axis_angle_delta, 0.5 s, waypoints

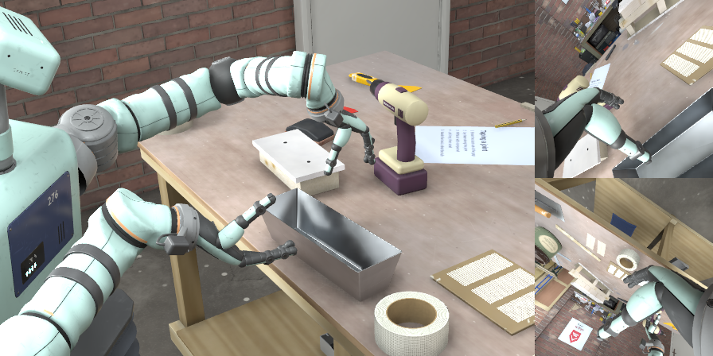R 516 -63 289, 84 47 27, 16 28 -95, 81, tips 13 -9 104, 18 87 105, 3 87 105. L 538 330 187, -7 -9 -99, -63 -77 12, 81, tips 13 10 103, 18 -90 104, 4 -89 105. Camera 777 -922 823, -27 85 -46, 96 26 -7

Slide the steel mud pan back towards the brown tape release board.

right position: 0.0 0.0 0.0; thumb: 0.0 0.0 0.1; index: 0.0 0.0 0.0; middle: 0.0 0.0 0.0
left position: 0.3 0.4 4.5; rotation: 0.97 0.26 -0.01 0.1; thumb: 0.0 0.0 0.0; index: 0.0 0.1 0.1; middle: 0.0 0.0 0.0
